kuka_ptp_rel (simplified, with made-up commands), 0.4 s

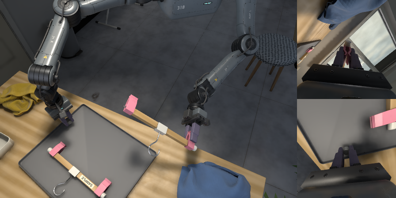R joints 100 78 -123 62 -66 18 -139, 399 -692 802, 9 7 -99, 58 -82 -1, 20. L joints 51 -5 -88 57 36 -22 -1, 663 -206 890, 88 -47 0, 28 53 80, 21. Torso joints 332. Camera 985 -420 1630, -59 11 -80, 23 97 -3

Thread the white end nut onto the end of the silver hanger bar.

R: PTP_REL {A1 6.18, A2 4.71, A3 6.27, A4 2.91, A5 -5.37, A6 9.06, A7 -9.16}
R: GRIP(0.4)
L: PTP_REL {A1 0.00, A2 0.03, A3 0.00, A4 0.06, A5 0.01, A6 -0.02, A7 -0.02}
L: GRIP(0.0)
